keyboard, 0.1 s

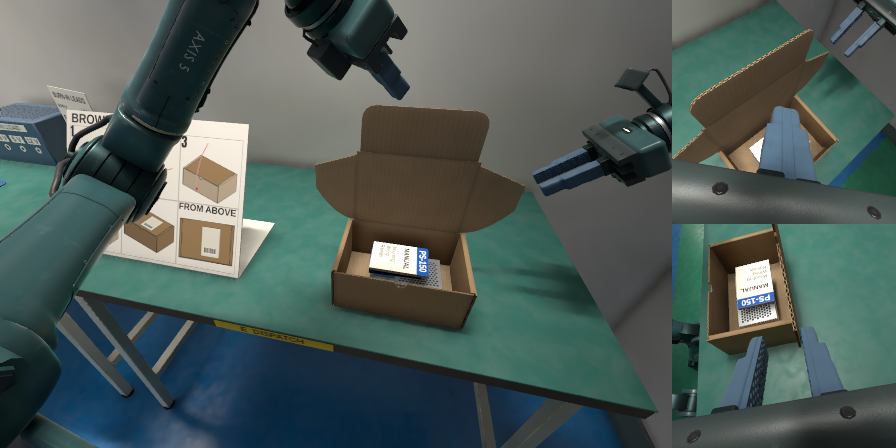R 334 229 417, -75 64 18, 22 -1 98, 30. L 75 86 397, 65 66 38, 47 5 -88, 0. Base. Head 20 37. Camera 452, 0 60 80, 100 0 0

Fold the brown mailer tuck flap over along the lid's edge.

L> d12 f7 w20 q3 l2
